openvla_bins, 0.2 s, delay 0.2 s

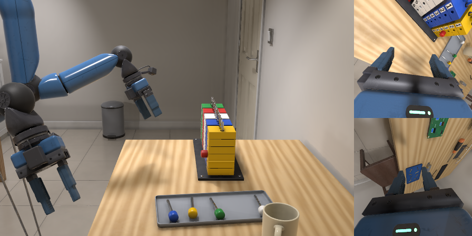R -228 165 711, 44 89 -7, 89 -44 10, 45. L -89 -15 1267, 46 88 14, 42 -8 -90, 94. Base. Camera 529, 0 -96 -28

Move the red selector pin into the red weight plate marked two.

128 125 142 110 107 125 114 128 128 128 128 128 128 255 128 128 128
